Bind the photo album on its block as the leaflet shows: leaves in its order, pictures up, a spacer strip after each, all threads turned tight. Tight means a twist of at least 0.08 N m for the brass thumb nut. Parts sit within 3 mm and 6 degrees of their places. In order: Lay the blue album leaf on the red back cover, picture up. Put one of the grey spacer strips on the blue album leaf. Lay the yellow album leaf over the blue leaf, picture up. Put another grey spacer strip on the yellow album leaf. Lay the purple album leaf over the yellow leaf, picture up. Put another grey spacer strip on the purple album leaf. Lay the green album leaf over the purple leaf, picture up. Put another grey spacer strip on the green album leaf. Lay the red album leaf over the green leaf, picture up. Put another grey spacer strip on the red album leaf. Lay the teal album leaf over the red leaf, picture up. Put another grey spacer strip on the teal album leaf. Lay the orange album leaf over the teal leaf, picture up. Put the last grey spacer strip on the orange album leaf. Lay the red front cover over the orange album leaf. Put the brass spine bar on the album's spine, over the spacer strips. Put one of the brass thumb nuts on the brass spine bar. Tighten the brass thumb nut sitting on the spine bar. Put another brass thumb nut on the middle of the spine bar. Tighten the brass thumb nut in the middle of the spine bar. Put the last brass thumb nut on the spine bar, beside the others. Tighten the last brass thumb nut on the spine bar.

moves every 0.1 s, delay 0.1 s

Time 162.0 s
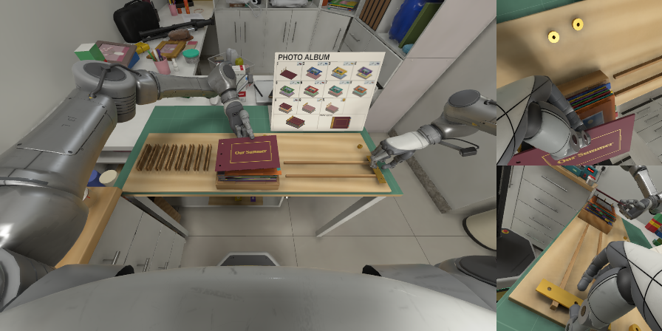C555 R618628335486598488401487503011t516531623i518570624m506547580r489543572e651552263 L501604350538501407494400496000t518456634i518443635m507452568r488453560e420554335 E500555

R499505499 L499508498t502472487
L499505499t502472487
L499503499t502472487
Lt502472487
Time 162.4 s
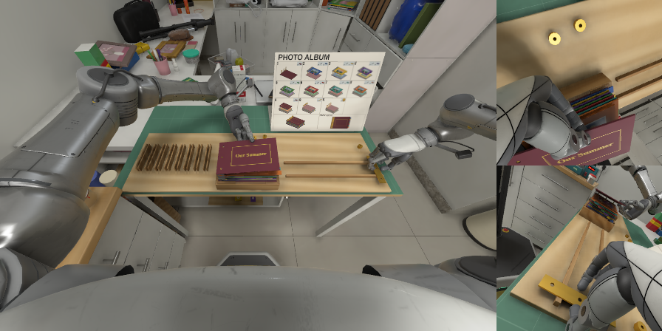C555 R618630335486598488401487503011t516531623i518570624m506547580r489543572e651554263 L501607350538500408493400496000t518456634i518443635m507452568r488453560e420556335 E500555

L499500499t502472487
Lt502472487
Lt502472487
Lt502472487
Lt502472487
Lt502472487
Lt502472487
Rt501503500i500498500 L499500498t502472487
Rt501505500i500495500 L499502498t502472487
L499504498501500500500t502472487
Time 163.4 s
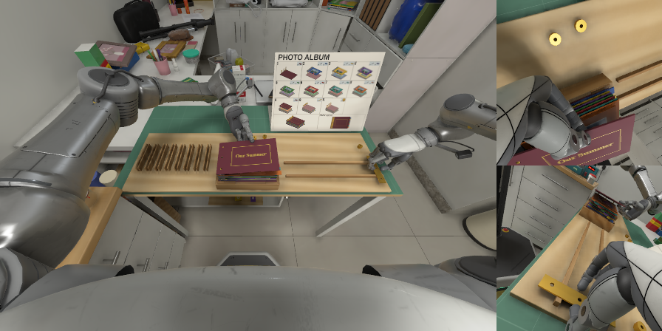C555 R618630335486598488401487503011t517532623i518570624m506547580r489543572e651554263 L501608350538501408493400496000t518456634i518443635m507452568r488453560e420557335 E500555

Rt500504499i500496499m500500499r500500499 L499503499t502472487
Rt501506498i501495498m500500497r500501497 Lt502472487
Rm501500496r500500497 Lt502472487
Ri501494498r500500497 Lt502472487
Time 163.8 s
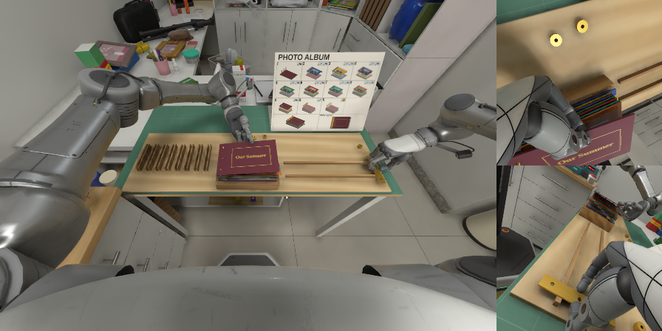C555 R618630335486598488401487503005t517536622i518567624m506547579r489543571e651554263 L501609350538501408493400496000t518456634i518443635m507452568r488453560e420557335 E500555

Rt500505499m500500497r500500497 Lt502472487
Rt500504499m500500497r500500497 Lt502472487
Rm500500497r500501497 Lt502472487
Lt502472487
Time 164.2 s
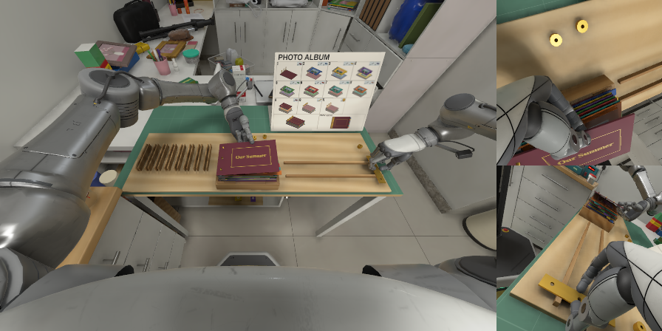C555 R618630335486598488401487503004t517536622i519567624m507547575r489544566e651554263 L501609350538501408493400496000t518456634i518443635m507452568r488453560e420557335 E500555

R499498499m500501498r500501498 Lt501481492i504519491
R499493499m500501498r500501498 Lt500495498i501505498
R499485499 L500500500t500501500i500499500
R499475499t500505499m500500498 L502500501
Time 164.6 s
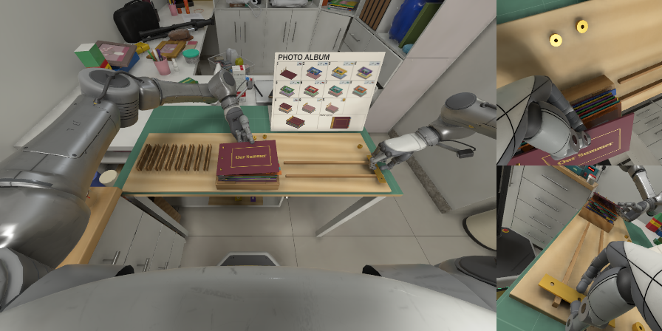C555 R618629335486598488401487503005t517536622i519567624m507548572r489545563e651553263 L501609350538501408493400496000t517457634i518442635m507452568r488453560e420557335 E500555

R498465499t500504499r500500499 L505499504t500501500
R494456499t500504499i501495498 L509498508i500500499
R485451499t500504499 L509497513t500503499i500497499
R469452499t500503499i500496498m500500501r500500501 L500496517t499506500i499493500m500501505r500502504
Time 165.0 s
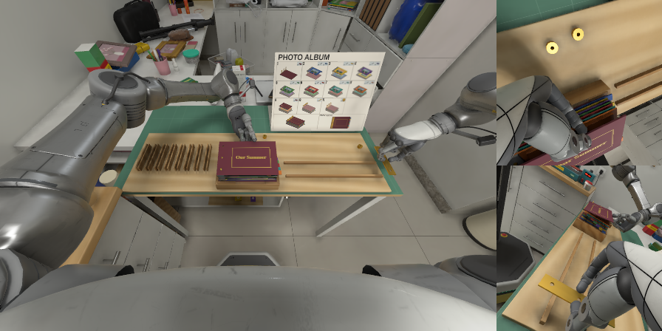C555 R616614335487598489401487503005t517536622i519567624m507548570r489545562e651547261 L504609353538501408493400496000t517459634i518441635m507452568r488453560e424558335 E500555

R453459498t500503499e498485504 L490491519502498502500r500501505
R440474498500499500500i500497498m500500502r500500502e497493510 L484480517507493507500i499496501m500501508r500501506
R433488498t500503499m500500502e497505515 L482467513511488512500m500500506r501501506
R431496498t500503499i501496498r500499502 L482457508515484516500m500499504r501501505
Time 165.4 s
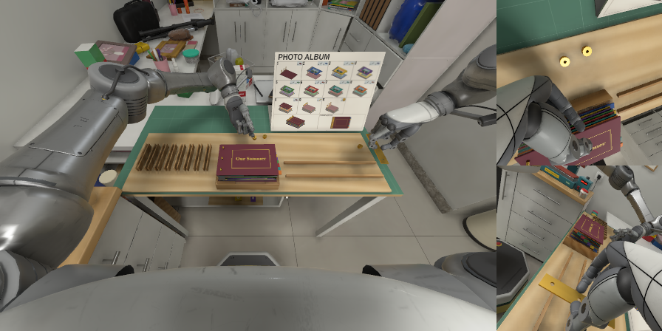C555 R597600335488599488401488503005t517536622i518567624m507548572r489545564e651539261 L501604360544509411500401490004t516464634i517434635m507453574r488454566e426555336 E500555

R431498498t500504499i501495498r500500501 L482454504517481518500m500500502r501502504e465430488
R430499498t500505499i501494498m500500499r500500499 L479455501518480519500m500500502r500501503e469430483
R430500498501500501500t500505499m500500498r500501498 L473459497517481520500m500500502
R430500498t500505499m500500497r500501497 L464468492516482521500m500500502
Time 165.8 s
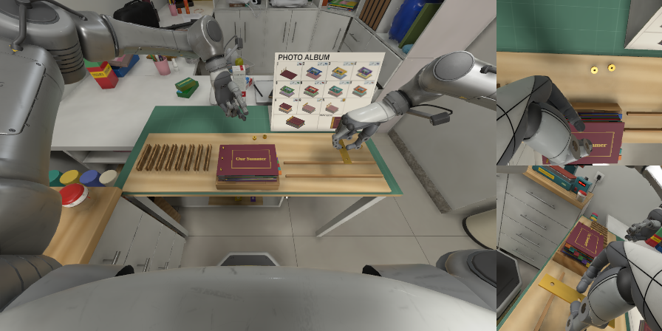C555 R569600335488599488401488502005t517536623i518567624m507548572r489545564e649545270 L494588363559542431530409471005t516465634i517434636m507453578r489456571e411528331 E500555

R430499499502500501500t500504499i501495498 L455478486514482522500m500500502
R429499498t500503499i501496498m499500500r500500499e477520544 L445491480512484522500e475455468
R429499498t500502499i501497499m500500502r500499502e472518547 L439500475510486521500e476463468
R429499498t500502499i500498499m500500503r500499503e468519548 L437505473508487521500
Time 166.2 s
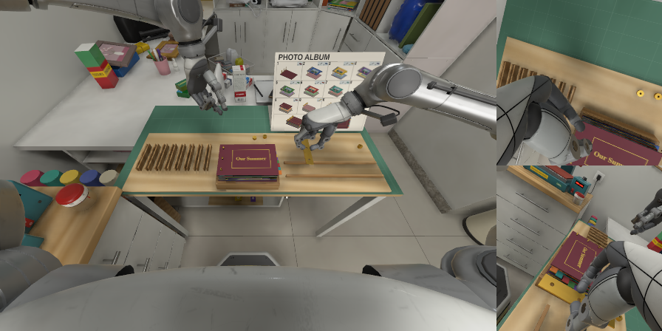C555 R541600335488599489401488502005t517536623i519567624m507548570r489546562e642553287 L475582358556570456562429467005t516465634i517435636m507453580r489456571e399506318 E500555

R430500499t500502499m500499504r500499504e461520549 L437506473508487521500
R430500499t500502499m500499504e457518548 L438507473508487521500
R430500498502500501500r500499502 L438507473507487521500
R430499498t500503499i501497498 L438508473507486521500e483493479
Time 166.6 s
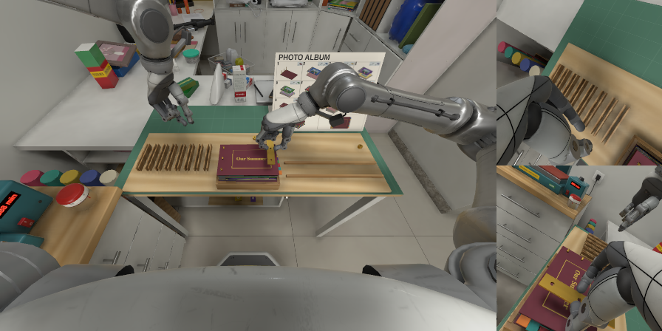C555 R513600334488599489401488502005t517536622i518567624m507547575r489545566e627560306 L449585348541588476585454474005t516465634i517435636m507453580r489456571e389494304 E500555

R433500498t500503499i501496498m500501500 L439509473507486521500e481501483
R440502498t500504499i501495498m500501498r500501499 L440513473507487521500e480509487
R450504498t500505499i501494498m500500497r500501498 L442519473506488521500e481514491
R462507499t500506498m500500497r500501497 L447529474506489518500e483522498
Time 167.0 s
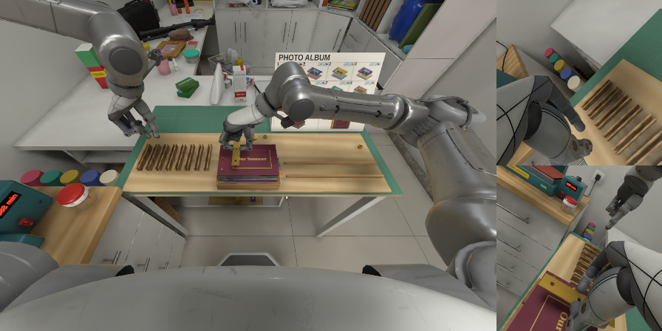C555 R488600334488599489401488502005t517536622i519567624m507548574r489544566e606565323 L424590338519598493597480488005t516465634i517435636m507453580r489456571e380494295 E500555

R473509499t500506498m500500497r500501497 L456540476505491515500e486528506
R485510500501500501500t500505499m500501497r500501497 L467552480503493511500
R494509500t500504499i501495498 L476558483501496507500e496538521
R499505500t500503499m500501500r500499500 L486554487e498538521
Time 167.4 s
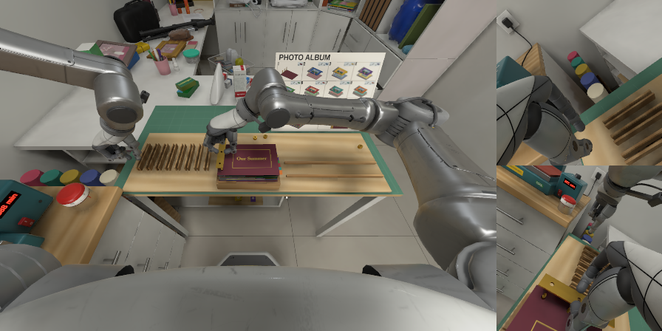C555 R478604334488599490401488501005t517536623i519567624m507548570r489546563e595569327 L406608330502600500600498500005t516465634i517435636m507453580r489456571e374504295 E500555

R500501499t500503499i500497499m500500502r500499501 L492545489500500502500e499532518
Rt500502499m500499503r500499502 L495533492
Rt500502499m500499503r500500503 L497521494
Ri500498499m500499503r500499503 L500510497
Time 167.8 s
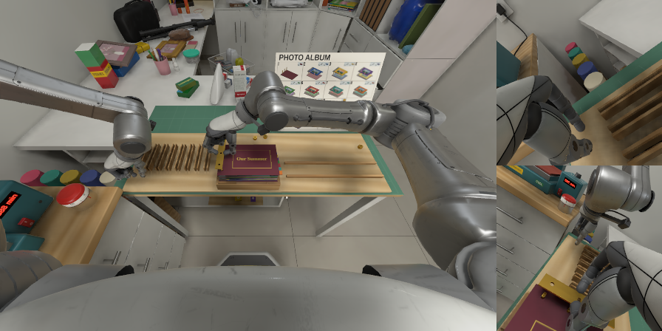C555 R477605334487599490401488501005t517536623i518567624m507548572r489545564e595570327 L402626326500600500600500500005t516465634i517435636m507453580r489456571e372516301 E500555

Rm500500503r500499503 L501502498
Ri501497499
Rt500503499i501496498
Rt500503499
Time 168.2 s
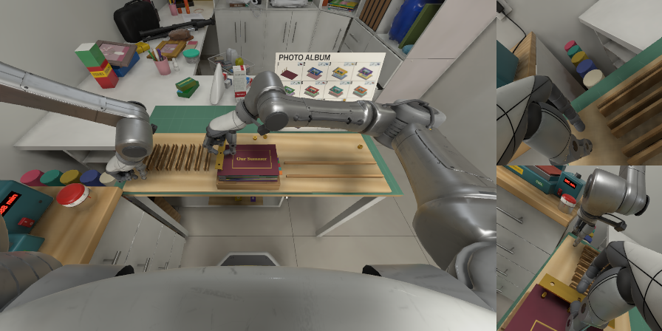C555 R477605334487599490401487501005t517536622i518567624m507547575r489544567e595570327 L402627326500600500600500500005t516465634i517435636m507453580r489456571e373518303 E500555

Rt500503499m500500499r500501499
Rt500504499
Rt500504499m500500498r500501498
R502499499t500504499i501495498m500500498 L502499500
R503499499t500504499m500500498r500500498
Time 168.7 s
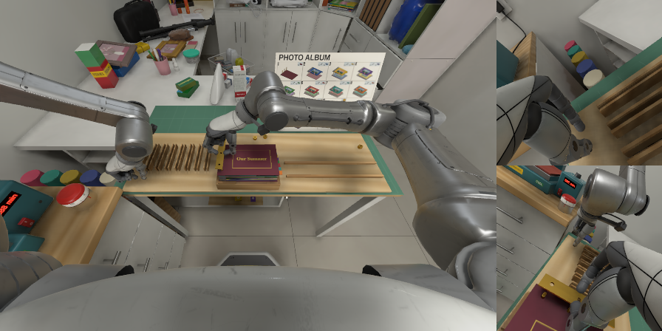C555 R477605334487599490401487501005t517536623i519567624m507547574r489545566e595570327 L402627326500600500600500500005t516465634i517435636m507453580r489456571e373518302 E500555

Rt500504499
Rt500504499i500496498
Rt500503499
Rt500503499r500500501
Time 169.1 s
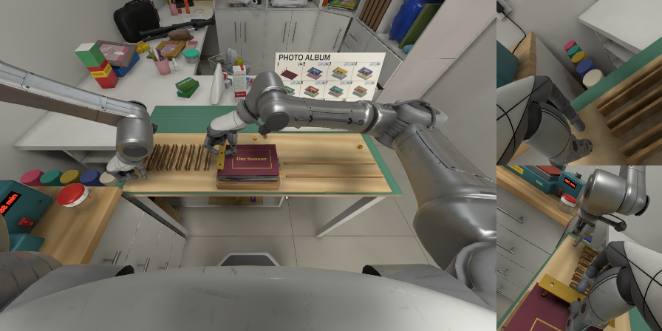C555 R478605334487599490401487501005t517536623i518567624m507547572r489545564e595570327 L402627326500600500600500500005t516465634i517435636m507453580r489456571e373518303 E500555

Rt500503499i501497499m500500501
Rt500503499
Rt500503499r500500501
Rt500503499m500500501
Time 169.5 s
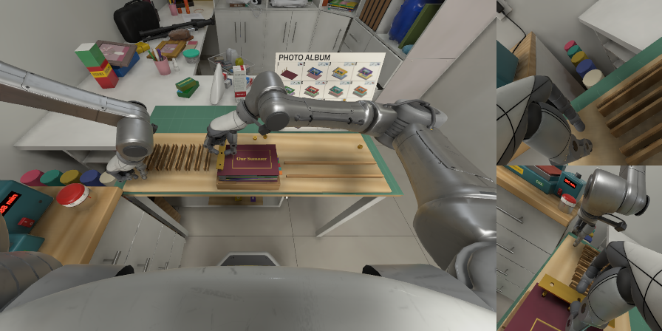C555 R478605334487599490401487501005t517536623i519567624m507547573r489545565e595570327 L402627326500600500600500500005t516465634i517435636m507453580r489456571e373518303 E500555

hold
R501501499500499500500
R501503498500498499500
R501505498500498498500
R501506498500498497500
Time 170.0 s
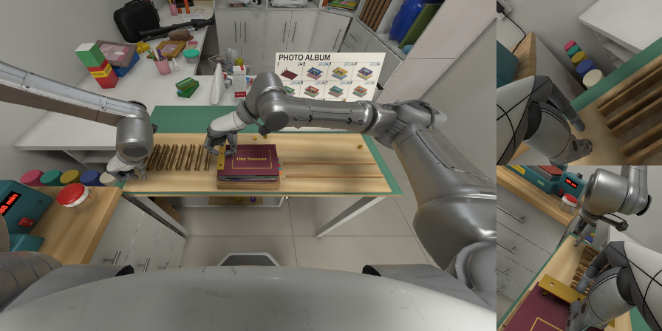C555 R478606334488599490401488500005t517536623i519567624m507547574r489545566e595570327 L402627326500600500600500500005t516465634i517435636m507453580r489456571e373518303 E500555

R501507499
R501506499501499499500
R501505498
R500503498
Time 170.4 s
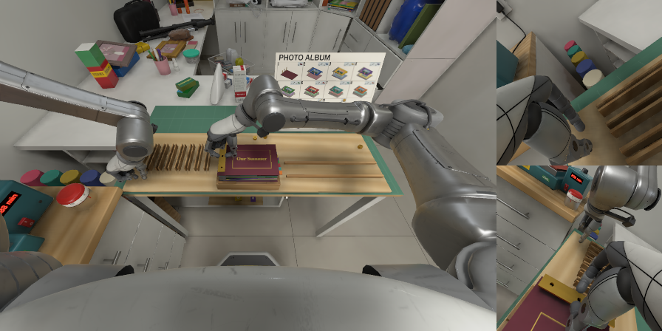C555 R478609334491599490400491498005t517536623i519567624m507547574r489545566e594571327 L402627326500600500600500500005t516465634i517435636m507453580r489456571e373518303 E500555

R500502499
hold
hold
hold
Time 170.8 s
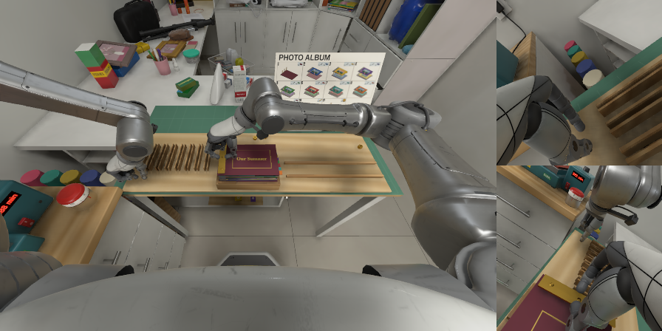C555 R478610334491599490400491498005t517536623i519567624m507547574r489545566e594571327 L402627326500600500600500500005t516465634i517435636m507453580r489456571e373518303 E500555

hold
hold
R502499499500501500500
hold
hold
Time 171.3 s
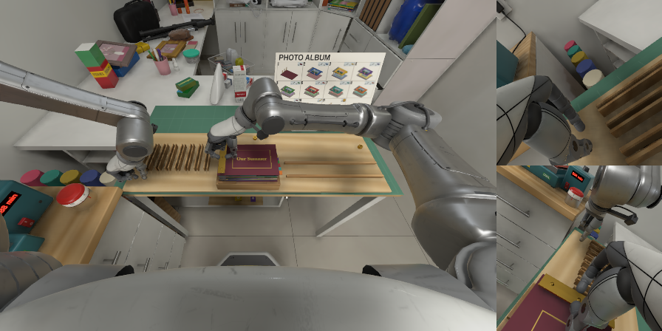C555 R478610334491599490400491499005t517536623i519567624m507547574r489545566e594572327 L402627326500600500600500500005t516465634i517435636m507453580r489456571e373518303 E500555

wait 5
R501501499500500501500
R501502499500500502500
R502501499500501502500
hold
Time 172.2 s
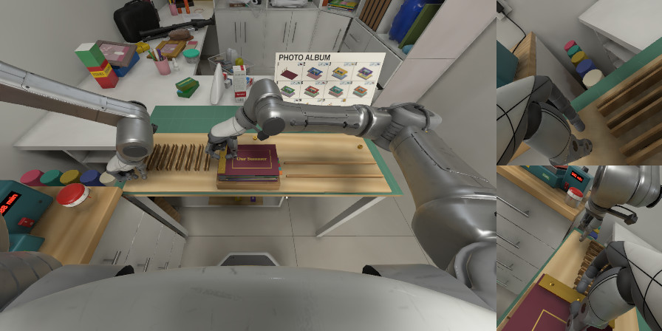C555 R478611334490599490401490499005t517536623i519567624m507547574r489545566e594573327 L402627326500600500600500500005t516465634i517435636m507453580r489456571e373518303 E500555

hold
hold
Rt500501500i500498499
Rt500501500i500501500
Rt500499500
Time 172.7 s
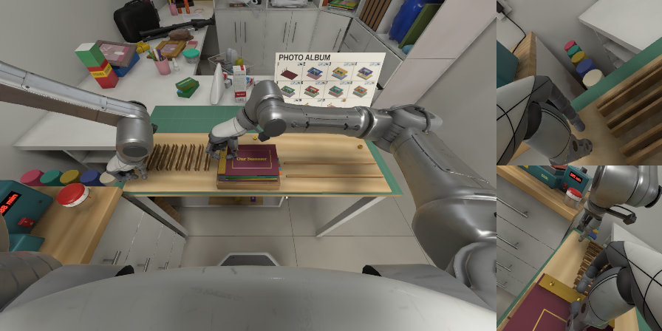C555 R478611334489599490401489499005t517536623i519567624m507547574r489545566e595573326 L402627326500600500600500500005t516465634i517435636m507453580r489456571e373518303 E500555

hold
Rt500498500i500502500
Rt499496500i499503500m500500502r500500501
Rm500500504r500499503
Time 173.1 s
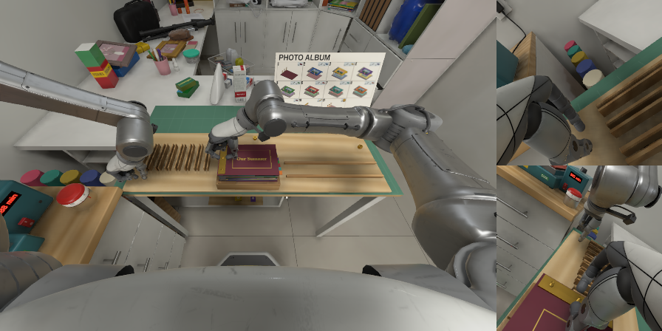C555 R478611334489599490401489500006t517535623i519568624m507547574r489545566e595573326 L402627326500600500600500500005t516465634i517435636m507453580r489456571e373518303 E500555

Rm500500505r500499504
Rr500499504
Rm500500502
R500499499m500500501r500500502
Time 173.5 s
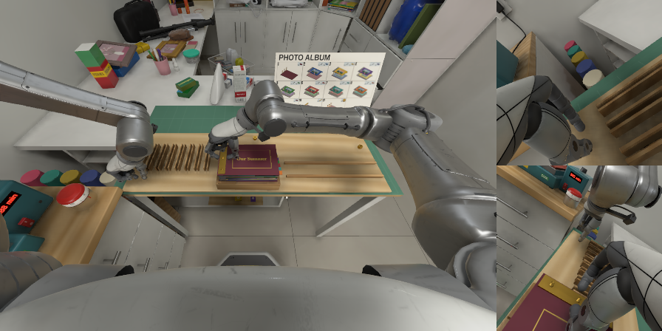C555 R478611334489599490401489500011t517532623i518571624m507547579r489544570e595573326 L402627326500600500600500500005t516465634i517435636m507453580r489456571e373518303 E500555

R500498499
R501495499m500500501
R501491499
R501482499
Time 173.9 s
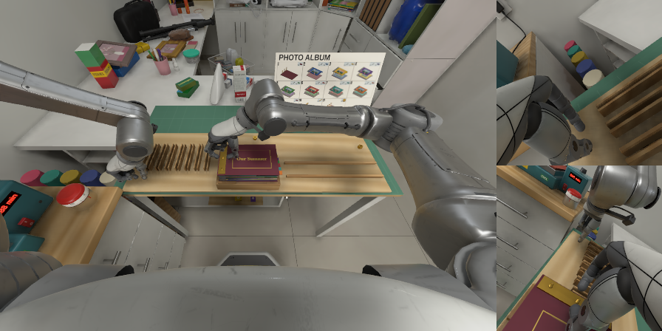C555 R478610334489599490401489500011t517532623i518571624m507547580r489544571e595573326 L402627326500600500600500500005t516465634i517435636m507453580r489456571e373518303 E500555

R501470499
R501466499
R501471499
R501482499
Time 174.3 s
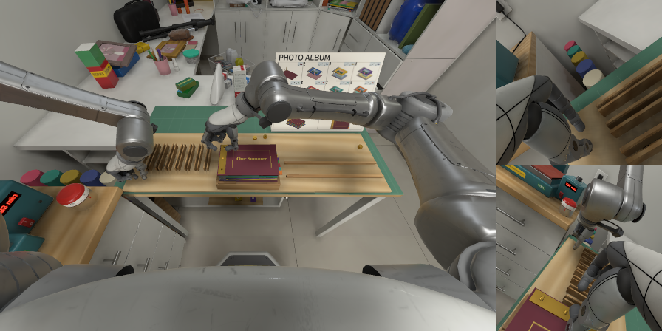C555 R478599334489599491401489500011t517532623i518571624m507547580r489544571e595566328 L402627326500600500600500500005t516465634i517435636m507453580r489456571e373518303 E500555

R501492499
hold
hold
L501499499
L501504499
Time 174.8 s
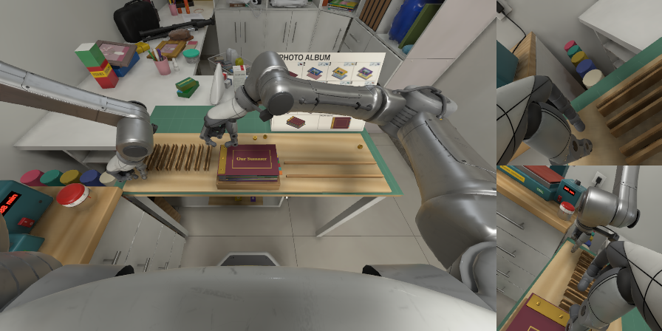C555 R478596334489599490401489500011t517532623i518571624m507547580r489544571e595563329 L402627326500600500600500500005t516465634i517435636m507453580r489456571e373518303 E500555

L502509499
L501511499
L501509499
R500499499 L501509499
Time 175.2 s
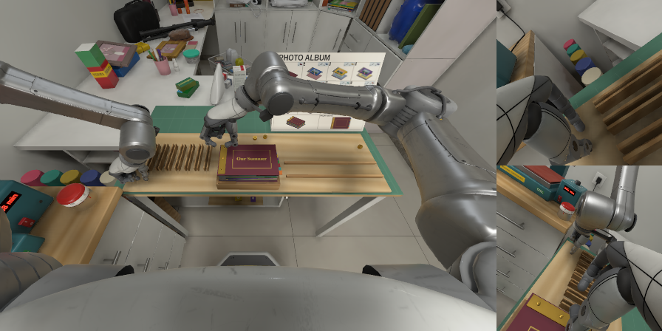C555 R478596334489599490401489500011t517532623i518571624m507547580r489544571e594563329 L402630326499600501600501500005t516465634i517435635m507453580r489456571e373520305 E500555

L501507499499500499500
L500505499
hold
hold
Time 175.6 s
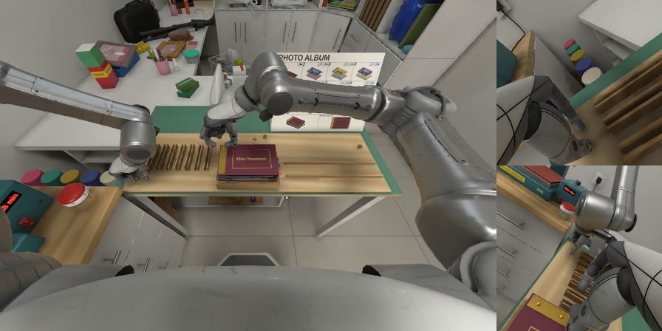C555 R478596334489599490401489500011t517532623i518571624m507547580r489544571e594563329 L402630326499600500600501500005t516465634i517435635m507453580r489456571e373520305 E500555

Lt500500501
hold
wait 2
Rt499497503i500504504m499500505
Rt497486510i500517511m499504522
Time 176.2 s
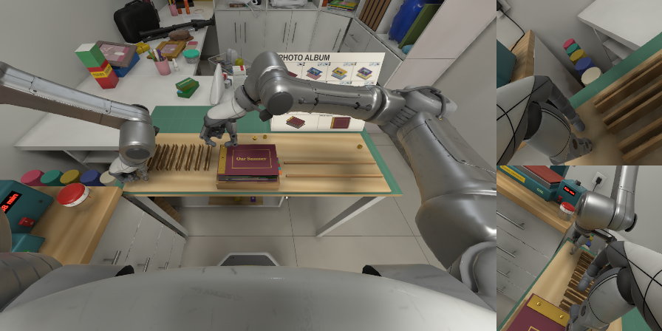C555 R478595334489599490401489500011t517532623i518571624m507547580r489544571e594563329 L402630326500600500600500500004t516464635i517434636m507453580r489456571e373520304 E500555

Rt494470512i502531512m498526545
Rt494465507i508535506m498550547 Lt500502500
Rt495472501i506521501m500560532
Ri506511498m502537511
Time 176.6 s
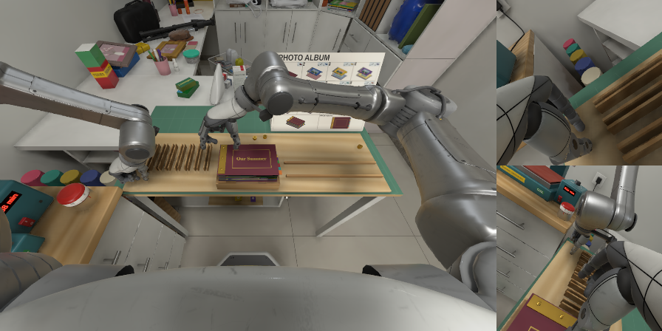C555 R478595334489599490401489500077t510500635i522607636m504580630r489544571e594563329 L402630326500600500600500500004t516464634i517434635m507453580r489456571e373520304 E500555

Rt499494499i502503499m502522502
L501505499
Rt500503500i501500500m501497500 Li500499500
R501498500t501507501i500497500m500490500 L501504499
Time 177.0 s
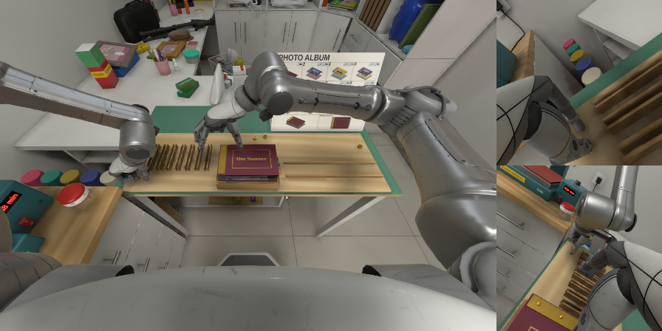C555 R478595334489599490401489500104t509491633i525610636m506612636r489544571e594563329 L402630326500600500600500500004t516464634i517434635m507453580r489456571e373520305 E500555

R501496500t501509501i500494500m500489500
R500496499t502510500i500492499m500491500
Rt502510500m500491500 Li500500501
Rt501509500i500495499m500490500 Lt500502501
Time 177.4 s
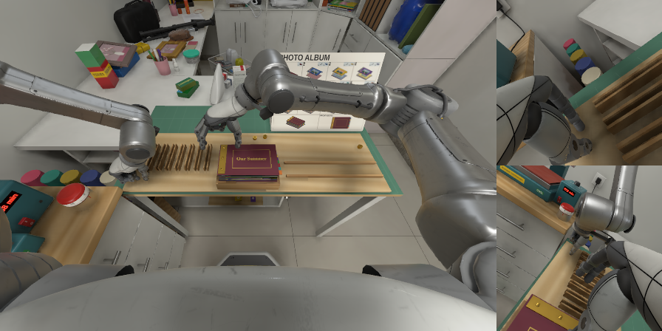C555 R478594334489599490401489500082t511502634i525601636m507599636r489544571e594563329 L403630326500600500600500500004t516464634i517434635m507453580r489456571e373520305 E500555

Rt501509500i500494500m500489500
Rt502510500i500491500m500489500 Lt500502500
Rt502509500i500489500m500489500
R500500500t502509500i500489500m500489500
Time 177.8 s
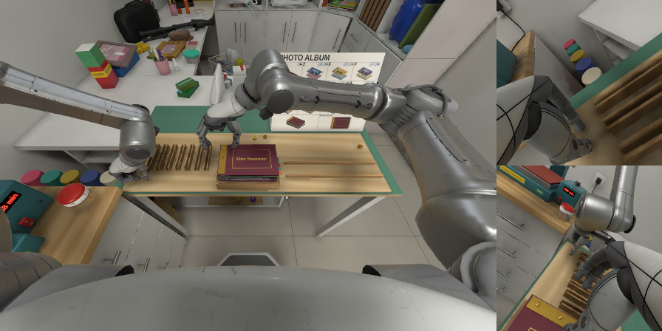C555 R478594334489599490401489500060t512513634i525593635m507585636r489544571e594563329 L403630326499600500600501500005t516465634i517435636m507453580r489456571e373520305 E500555

Rt502509500i500489500m500489500
Rt501509500i500489500m500494500 Lt500499500
Rt502509500i500489500m500494500
Rt501509500i500489500m500496500
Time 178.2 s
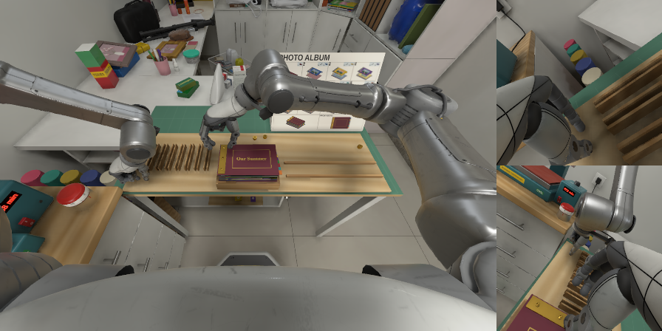C555 R478594334489599490401489500037t514524634i525579636m507574636r489544571e594563329 L403630326499600500600501500006t516466634i517435636m507453580r489456571e373520305 E500555

Rt500506498i500497499m500493498r500500499 Lt500499500
Rt500499500i500499500m500498500r501500500 Lt500498500i499499500
R499499502t500500501i500498500
R495499509501503502500t500502500i500498500m500499500e500496501
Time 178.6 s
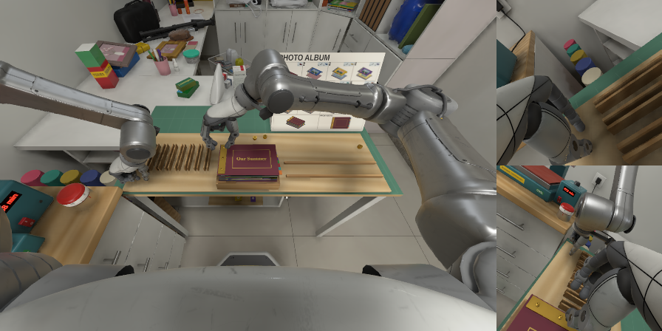C555 R478594334489599490401489500026t515529634i526573635m507569635r489544571e594563329 L403630326499600500600501500005t516465634i517434636m507453580r489456571e373520305 E500555

R490497520503508504500t501516496i499492498m500493497r500500497e499490502 L500504499
R485494531505513507500t500502500i500499500m500501500r499500500e497486503
R482489541507515510500e499480503
R481485549509515513500e496475504 Li500499500
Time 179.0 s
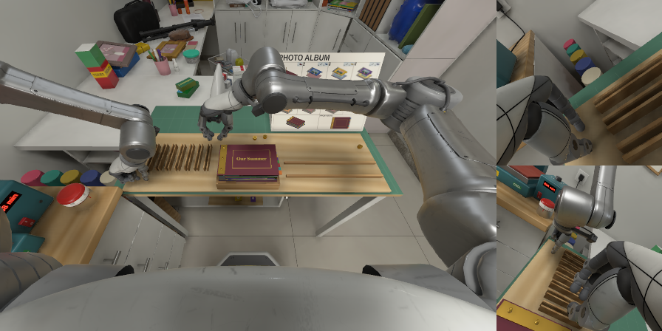C555 R473593344482598497402482511015t516536633i525568635m507567634r489544570e593559330 L403630326500600500600500500005t516465635i517434636m507453580r489456571e373520305 E500555

R481480552511513516500r500500501e497470503 Li500499499
R484476549513509517500e498468502
R488474540514503516500e496466501
R494476528513496513500e497464499 Li499498500
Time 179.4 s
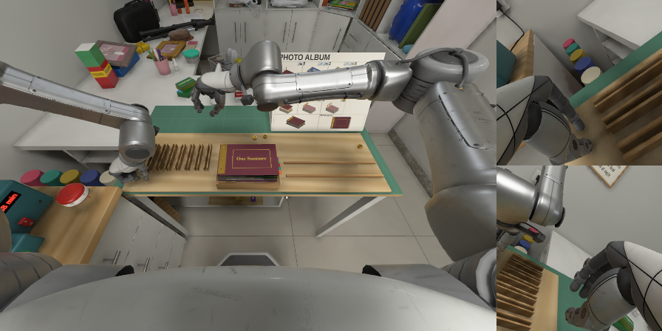C555 R465584365463591515411460521022t515531634i525570635m507570636r489544571e592546331 L403630326500600500600500500005t516464634i517434635m507453580r489456571e373520304 E500555

R502484515510490509500e498463497 Lt500495499i500502500m500500499r500500499
R513495503507484502500e498463495 L499504499t501491497i501508498m500500496r500500497
R525508493503481493500e498463494 Lt501485495i502513496
R537518489499481486500e497464493 Lt501487496i502511497m500500496r500500497
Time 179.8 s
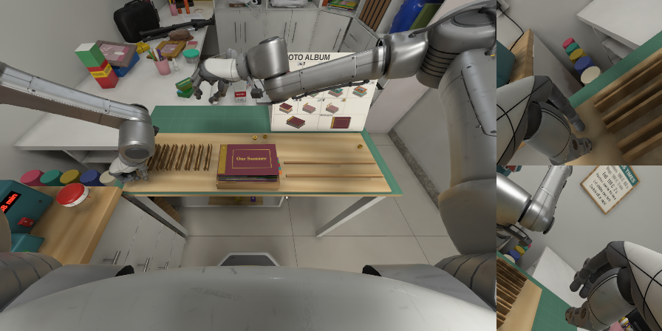C555 R466579371452586520413451501022t515531634i525570635m507570636r489544572e591530330 L403630326501600500600499500000t517461633i517437634m507453578r489456570e373520304 E500555

R549526488496483479500e496465492 Lt500493498i501504499m500500497r500500497
R559527490494486475500e496468492 L500502499t499498500i500501500m500500497r500500497
R562524493493490474500e496472492 L500503499t499500500i500499500m500500497r500500497
R558519496493494476500e495477494 L500504499t499502501i499497501m500500497r500499497
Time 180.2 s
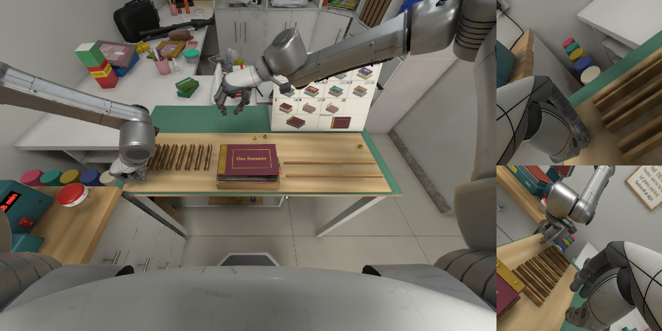C555 R488590366475597508404477483022t515531634i525570635m507570636r489544572e591517327 L403630326500600500600500500000t518455632i518442633m507452574r489456566e373520304 E500555

R548514498494497480500e495483495 Lt499504501i499496501m500500497r500499497
R533507499496499486500e495489497 Lt499505502i499496502
R516502499498500492500e495495500 Li499495502m499500500r500499500
R505500499 Lm500500501r500500502
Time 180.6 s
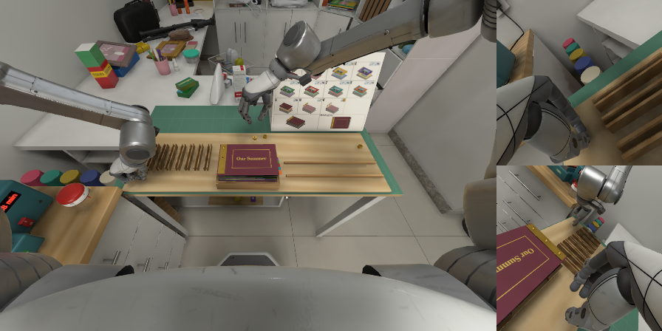C555 R506595365498600501402498480022t515531634i525570635m507570636r489544572e591509324 L403630326500600500600500500000t518455632i518442633m507452571r489455563e373520304 E500555

Lt499506502m500500502
Li499494502m500500503r500501502
Lt499507502r500501502
R500500502 Li499493502m500500503r500501503
